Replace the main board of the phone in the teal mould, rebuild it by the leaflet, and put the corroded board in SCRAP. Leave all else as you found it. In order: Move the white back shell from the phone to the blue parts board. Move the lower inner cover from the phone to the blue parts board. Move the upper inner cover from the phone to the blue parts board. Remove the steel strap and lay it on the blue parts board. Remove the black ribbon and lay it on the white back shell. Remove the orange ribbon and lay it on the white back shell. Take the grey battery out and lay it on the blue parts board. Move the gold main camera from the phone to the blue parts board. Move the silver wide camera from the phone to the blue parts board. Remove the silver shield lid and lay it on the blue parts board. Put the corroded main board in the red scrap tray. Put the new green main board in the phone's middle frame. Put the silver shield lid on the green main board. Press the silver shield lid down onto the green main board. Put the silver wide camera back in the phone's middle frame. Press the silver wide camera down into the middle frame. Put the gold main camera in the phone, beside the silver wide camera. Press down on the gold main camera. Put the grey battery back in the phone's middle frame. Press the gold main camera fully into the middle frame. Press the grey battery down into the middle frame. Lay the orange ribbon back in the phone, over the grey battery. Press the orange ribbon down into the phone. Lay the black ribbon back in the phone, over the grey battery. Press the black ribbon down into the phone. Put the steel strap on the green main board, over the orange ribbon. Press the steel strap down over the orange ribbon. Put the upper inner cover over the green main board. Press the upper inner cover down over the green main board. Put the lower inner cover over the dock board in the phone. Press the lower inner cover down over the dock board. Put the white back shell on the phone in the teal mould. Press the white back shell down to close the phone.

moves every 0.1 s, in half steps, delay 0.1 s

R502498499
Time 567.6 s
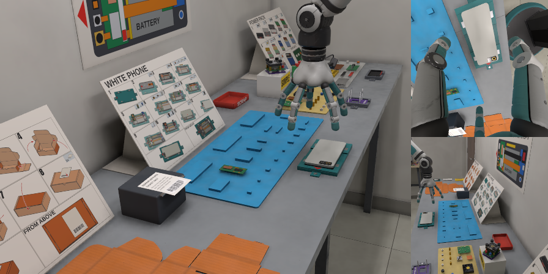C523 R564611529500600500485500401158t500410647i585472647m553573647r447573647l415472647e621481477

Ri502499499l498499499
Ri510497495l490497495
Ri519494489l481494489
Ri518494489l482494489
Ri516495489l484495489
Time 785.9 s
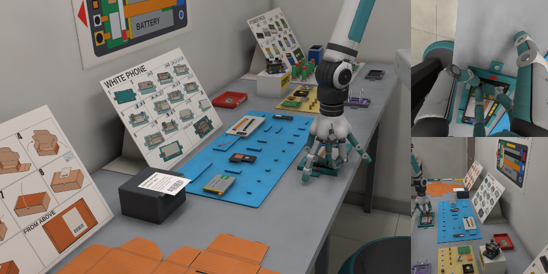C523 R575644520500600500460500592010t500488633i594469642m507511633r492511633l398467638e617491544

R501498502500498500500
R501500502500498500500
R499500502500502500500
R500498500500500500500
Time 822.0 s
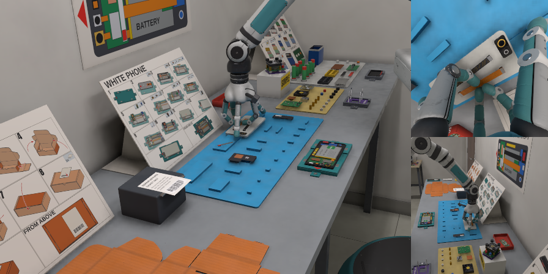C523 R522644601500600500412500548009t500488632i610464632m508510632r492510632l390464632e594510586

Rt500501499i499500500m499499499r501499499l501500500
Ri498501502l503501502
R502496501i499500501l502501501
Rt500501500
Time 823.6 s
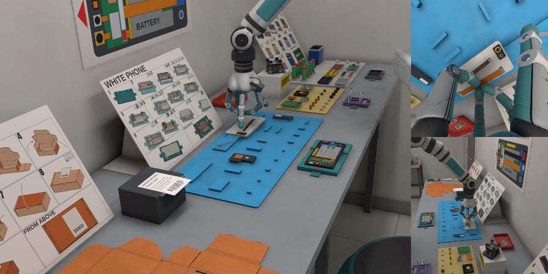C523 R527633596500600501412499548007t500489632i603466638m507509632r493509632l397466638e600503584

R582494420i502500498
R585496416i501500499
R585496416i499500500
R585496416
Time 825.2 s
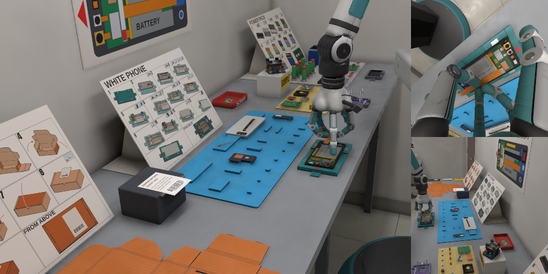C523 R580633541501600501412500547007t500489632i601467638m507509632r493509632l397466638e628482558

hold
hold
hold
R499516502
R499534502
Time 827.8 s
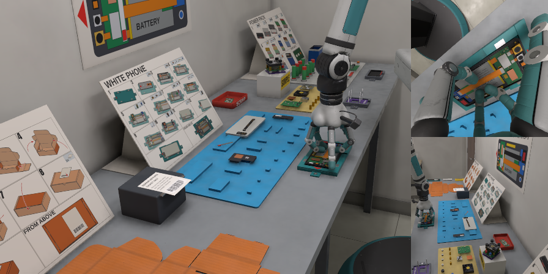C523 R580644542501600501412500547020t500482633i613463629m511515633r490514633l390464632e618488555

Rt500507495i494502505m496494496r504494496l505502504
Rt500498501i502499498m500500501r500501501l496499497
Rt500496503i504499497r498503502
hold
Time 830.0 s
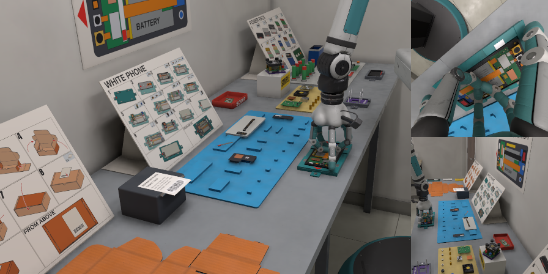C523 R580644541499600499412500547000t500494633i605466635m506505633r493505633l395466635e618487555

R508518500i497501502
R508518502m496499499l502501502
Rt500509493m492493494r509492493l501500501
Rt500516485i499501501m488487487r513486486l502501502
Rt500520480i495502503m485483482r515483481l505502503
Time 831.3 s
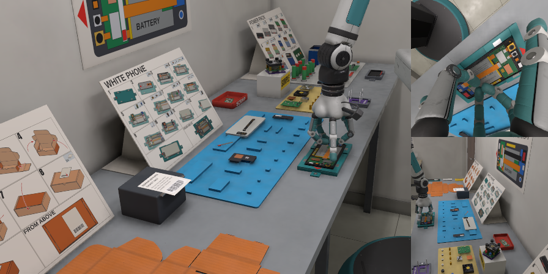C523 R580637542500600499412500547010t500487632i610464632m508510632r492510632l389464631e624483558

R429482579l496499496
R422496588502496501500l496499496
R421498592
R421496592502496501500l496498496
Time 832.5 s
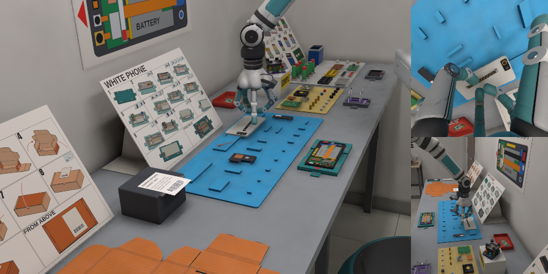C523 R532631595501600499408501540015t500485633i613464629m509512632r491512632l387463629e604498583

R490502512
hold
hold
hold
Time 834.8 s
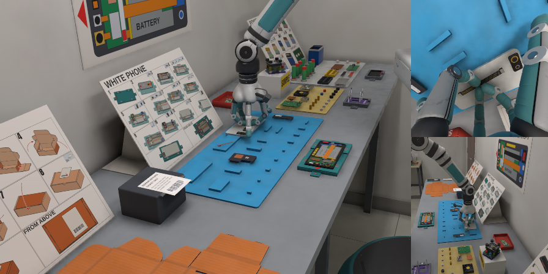C523 R529643599500600500408500540006t500489633i613464629m507509633r493509633l387463629e597506585

Ri495502505m498498499r502498499l504502504
Rt500502499i496501504l504501504
Ri497501502
R502496501l503501502
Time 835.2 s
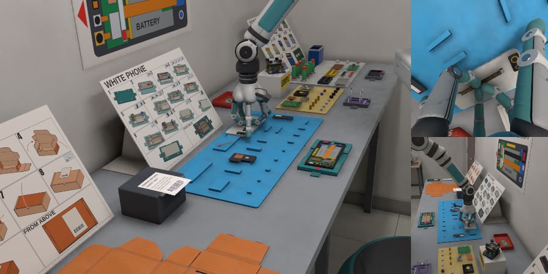C523 R529643599500600500408500540005t500490632i608465634m507508633r493508632l391465633e597506585

hold
R502494501i502499499l502501502
Rl504501503
R503492503
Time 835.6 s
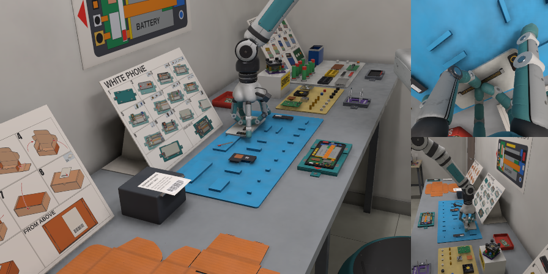C523 R529643599500600500408500540004t500491632i604466637m507508633r493508633l393465635e598506585

R503490503i501500499l501500501
R502484501i499501501l501500500
R502478501i498501502
R508468494502500501500l500500499
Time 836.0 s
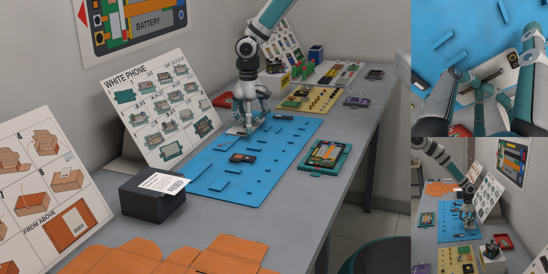C523 R529640599500600499408500540004t500491632i606466636m507508633r493508633l397466637e599505585

R518456480i499500500l501501501
R537460459i501499499
R559476434500502500500i502499498
R574490417498504499500
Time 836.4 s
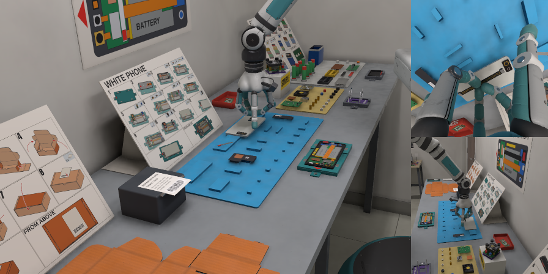C523 R535633592500600501409500540004t500491632i603466638m507508633r493508633l398467638e604498582

R578496410498504499500
R578498410500504500500
R580496411500504500500
R580496411
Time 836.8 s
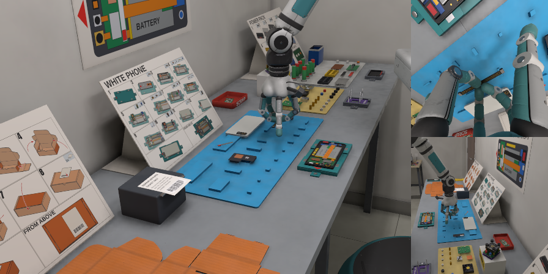C523 R551632572499600501410499543004t500491632i603466638m507508633r493508633l399467638e613489573

R580496411498502499500
R577496414498504499500
R571498421499504498500
R559500434
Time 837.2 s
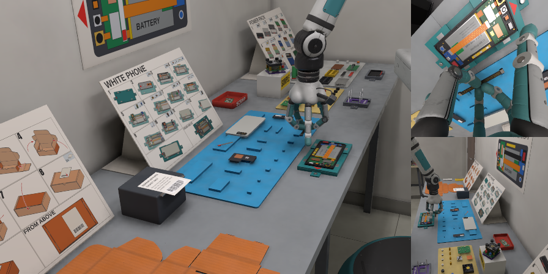C523 R568632553499600501411499546004t500491632i603466638m507508633r493508633l399467638e622484564

R543504452498502499500
R526506474
R511502491
hold
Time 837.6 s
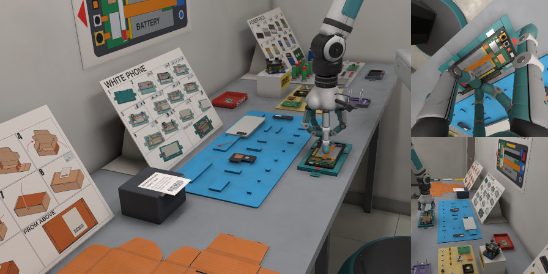C523 R576633544500600501412499547004t500491632i603466638m507508633r493508633l399467638e626482559

hold
hold
hold
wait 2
R502516501
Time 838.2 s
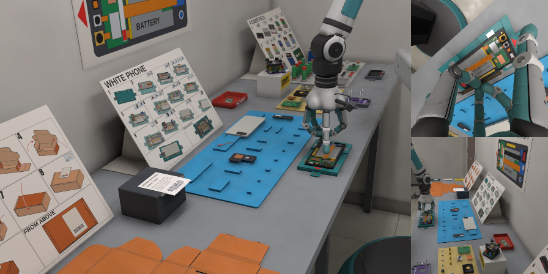C523 R576633544500600500411500547004t500491632i603466638m507508633r493508633l399467638e626482559

R499534502499498502500
R499542502
R499538502
R502528501
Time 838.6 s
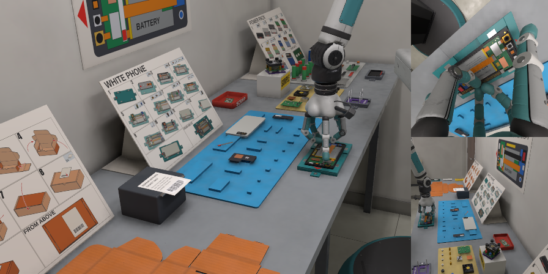C523 R576639544500600500411500546004t500491632i603466638m507508633r493508633l399467638e621485557

R502518501
R504512501
R501506502
R501502502
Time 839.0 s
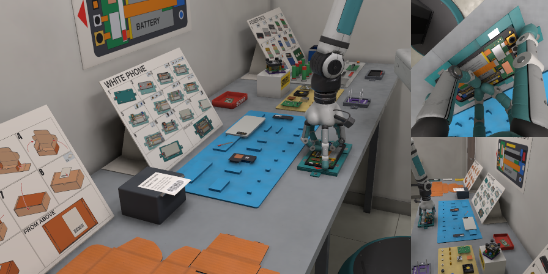C523 R576644543499600500411499546004t500491632i603466638m507508633r493508633l399467638e617488556

hold
hold
R502500501502498501500i503499498l499499499
Rt500498500i506498495m500501500r500501500l495498496
R504500501500500500500t500496500i507498494m501503500r499504500l490497492
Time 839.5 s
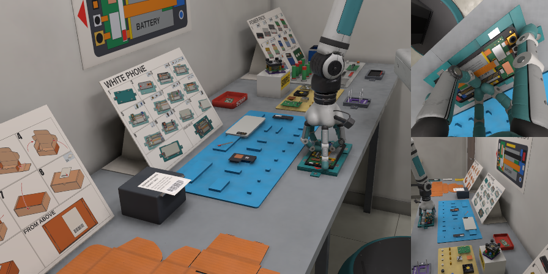C523 R576644544499600500411499545004t500490632i603466637m507508632r493508632l398467638e616489556

Rt500495500m502504500r498504500l490497492
R501500502t500495501i506498495
Rl497499497
Rt500497502
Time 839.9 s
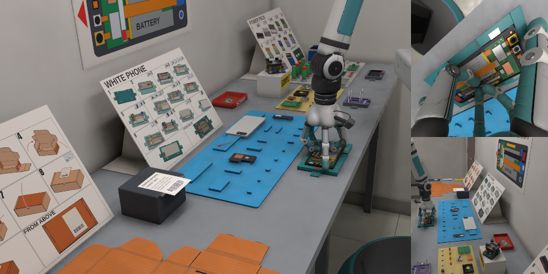C523 R576644544499600501411499545011t500487631i610464631m508511632r492511632l388464630e616489556

Rt500497502
R504496501
R504492501
R502490501t500498502
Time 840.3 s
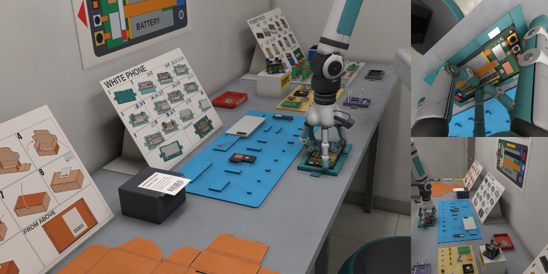C523 R576644544499600501411499545013t500485632i612464630m509512632r491511632l388464629e616489556

Rt500501500
hold
hold
hold
hold
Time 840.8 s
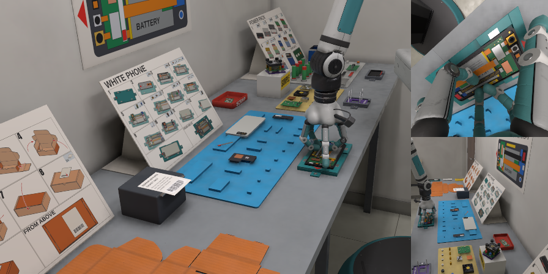C523 R576643543499600501411499545014t500485633i612464630m509512632r491512632l387464629e617488556

Rt500504499m498497500r502498500
Rt500505499m497496500r503496500
Rt500505500
Rt500505500m497496500r503496500
Rt500505500m497496500r503496500
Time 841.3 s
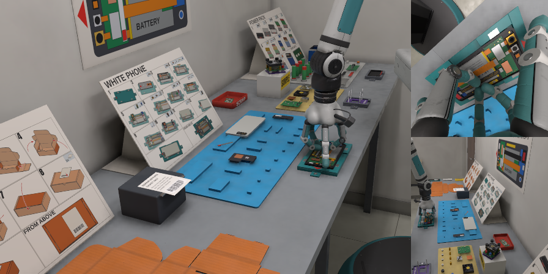C523 R576643543499600501411499545006t500490632i612464630m507509633r493508633l387464629e617488556

Rt500505500m496496501r504496501
R504500501t500501500m497498500r503498500
R506504502498502499500t500506495i500500499m494495494r506495494l502500502
R508506502499504498500t500504498i494502505m496497496r504497496l506502505
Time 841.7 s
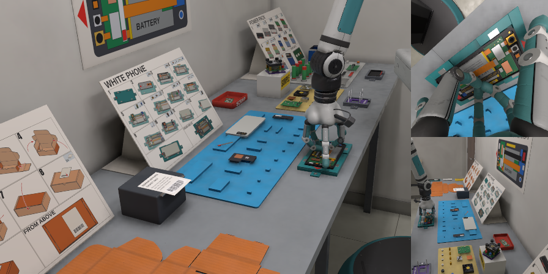C523 R576643543499600500411499546000t500493633i611464630m506506635r494506635l388464629e617488556

R508508502t500503499r504498497
R506508502t500502499l506502505
R506510502i502500499l506502504
R506512502l505502504
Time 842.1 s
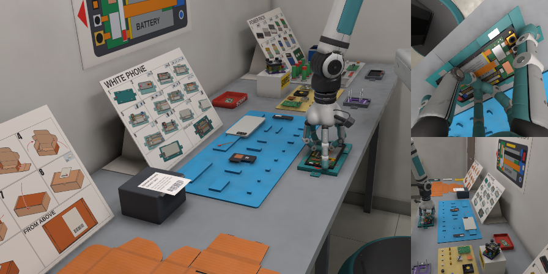C523 R576644543500600500412500547000t500494632i603467638m506505633r493505633l394465635e617488556

R506514502i504499497l504501503
R506514500
R508516500t500510493m492492493r509493493
R508518502t500517485i499500500m488486486r513487486l502501501
Rt500520479i497501502m486483481r515484481l505502503
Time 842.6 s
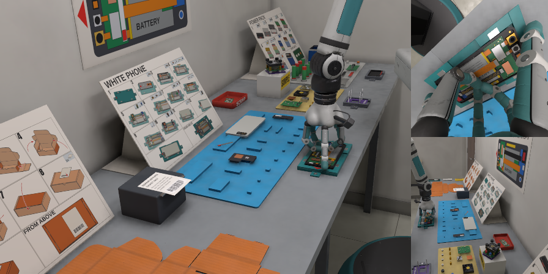C523 R576644543499600500412499547000t500494632i607466635m506505632r493505632l398467638e616489556

R508516500t500519481i496501503l506502504
Ri494502504l506502504
Ri494502504l506502504
R508508500t500516484i497501502m487486485r514486485l503501501
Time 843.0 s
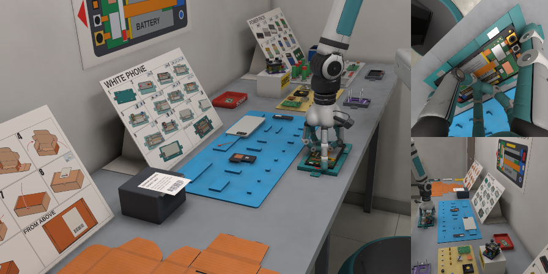C523 R576645544499600500412499547000t500496631i603467637m506505631r493504631l404469642e616489556

R508494500t500506492i503499498m493494492r508494492l493498495
R506474502t500493499i509497493m500503499r501504499l491497494
R499448504t500489501i510496491m503507501r498508501l483494488
R476442512500506500500l486495490
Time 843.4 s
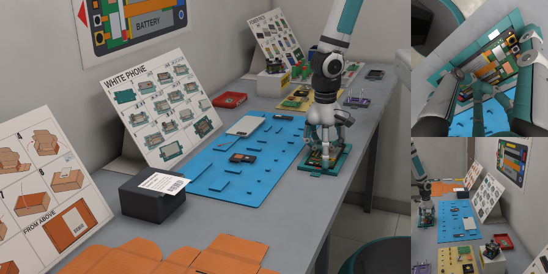C523 R576642543500600500412500547000t500494630i605466636m506505631r493504631l401468640e618487556

R437454523500516500500i504498496
R403474534500524500500t500498501
R384490539500528500500i501500499
R379498542500528500500l499500499
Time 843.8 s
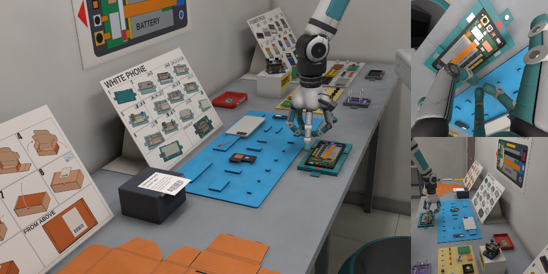C523 R564633548500600500417500556013t500485632i613463629m509511633r491511633l388464630e620486561

R379498542500528500500
R379498542501528502500
R380498540501528502500l498499498
R384498539499528502500
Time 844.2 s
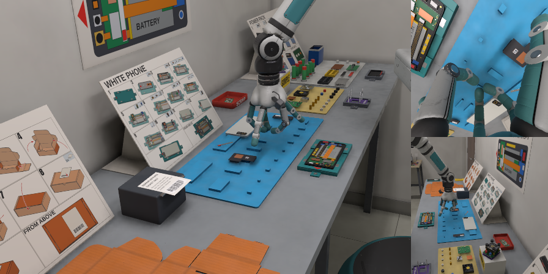C523 R536632557501600500431501573014t500485632i612464629m509512633r491512633l389464631e606496565

R391498537499526502500
R409502532501520502500l499500499
R435506523501514502500
R463506514499510502500
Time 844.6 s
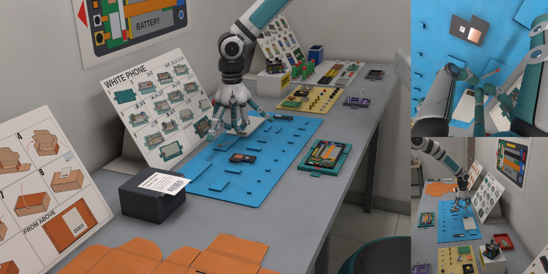C523 R513633564501600500446500584014t500485632i613463629m509512633r491512633l387463629e594509568

R488502507
R499500502l498499498
hold
hold
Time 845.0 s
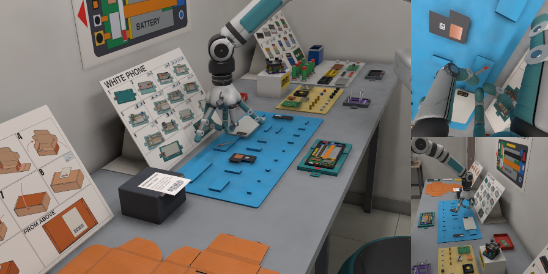C523 R507634566500600500450500587014t500485632i613463629m509512633r491512633l389464631e591513569

Rl499500499
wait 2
R504514501
R506530502502498501500
R506538502
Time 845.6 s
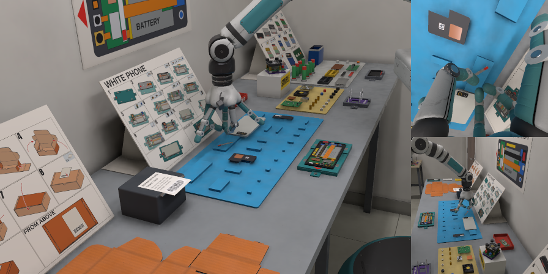C523 R507635566500600500450500587014t500485632i613463629m509512633r491512633l389464631e591513569

R504534501l498499498
R504526501
R501516502
R501512502
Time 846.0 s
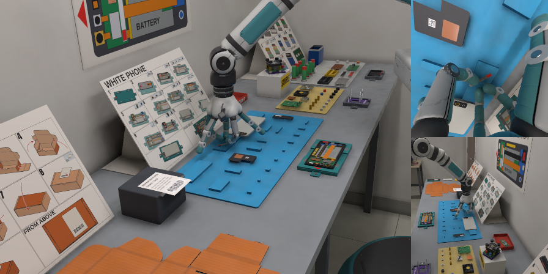C523 R508643566500600501449499586014t500485632i613463629m509512633r491512633l388464630e589517569

R502508501
R502502501
hold
hold
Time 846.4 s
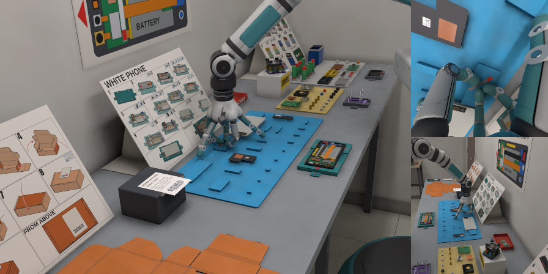C523 R508645566500600501449499586014t500485632i613463629m509512633r491512633l387463629e588519569

Rt500503500m498497500r502497500
Rt500505500m497496500r503496500
Rm497496500r503496500
Rt500505500m496496500r504496500
Rt500505500m496495500r504496500
Rt500501500m499500499r505495501
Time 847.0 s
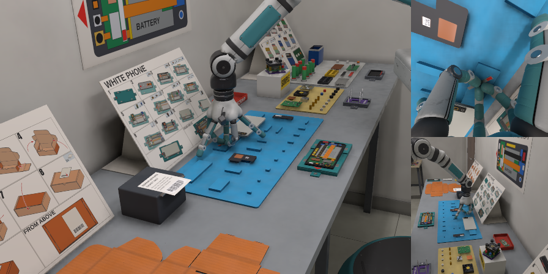C523 R508645566500600501449499586005t500490633i613463629m507508633r493508633l387463629e588519569

Rt500501498i500500501m498498497r502499497l501500501
Rt500502497i498501502r502499496l503501503
Ri496501504m497498497l504502504
R504496501i494502505l505502504
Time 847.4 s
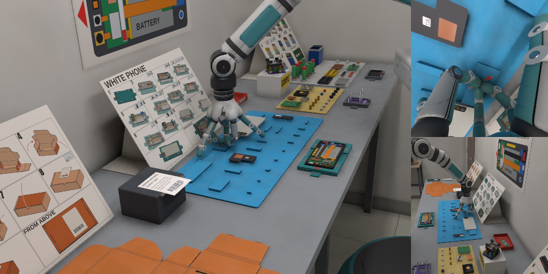C523 R508645566500600501449499586003t500491633i613464629m507507633r494506633l388463630e588519569

R503494503i494502505l504501503
R501494502i494502505
R502494501i495502504l505501504
R502494501i496501503l505502504
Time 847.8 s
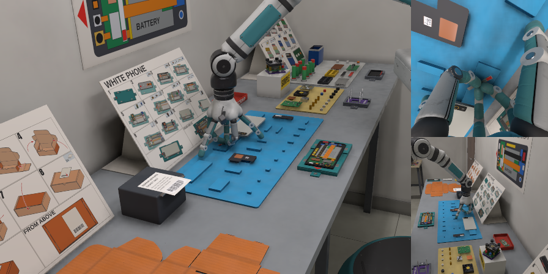C523 R508645566500600501449499586002t500491632i606466635m506507633r494507633l393465634e588518569

R502492501
R501488502
R501480502
R504472501
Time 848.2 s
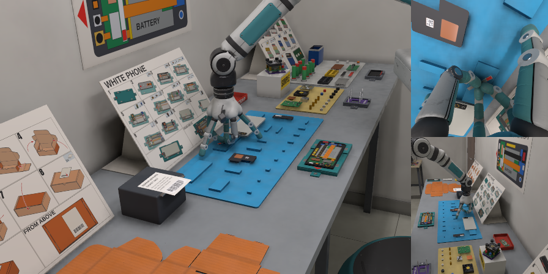C523 R508643566500600501449499586002t500491632i602467638m506507633r494507633l398467638e589517569

R511460497498492499500
R524448488498480499500
R544454477500462500500
R566476467500442500500
